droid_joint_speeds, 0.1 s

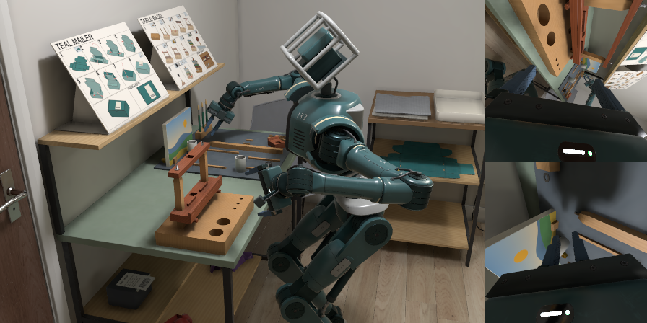R joints 80 100 -81 119 -99 56 112, 423 -451 87, 56 4 -83, -83 0 -56, 24. L joints 99 119 -89 122 -37 66 -154, 309 357 179, 44 -75 -49, 24 -43 87, 110. Torso joints 279. Base. Camera 445 1655 835, -7 -92 -39, -100 9 -3

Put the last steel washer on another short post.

[-0.04, -0.15, 0.13, -0.13, -0.25, 0.60, 0.49, 0.78, 0.00, -0.01, 0.00, 0.00, 0.00, 0.00, 0.00, 0.00, 0.000, 0.000, 0.000, 0.00]
